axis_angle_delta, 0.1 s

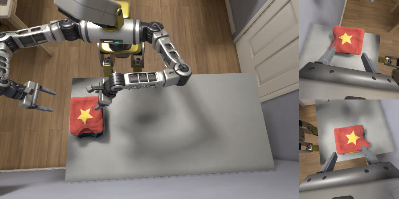R 433 -268 1082, 8 58 -81, 99 7 15, 78. L 419 -50 1083, 16 -56 -81, -99 -7 -14, 80. Base. Camera 630 178 1902, -26 3 -96, -2 100 4

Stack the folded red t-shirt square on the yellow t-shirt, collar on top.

right position: 1.0 -0.2 0.6; rotation: -0.16 0.76 -0.63 0.8
left position: 0.9 0.3 0.6; rotation: 0.58 0.67 0.46 0.1
base: 0.0 0.0 0.0
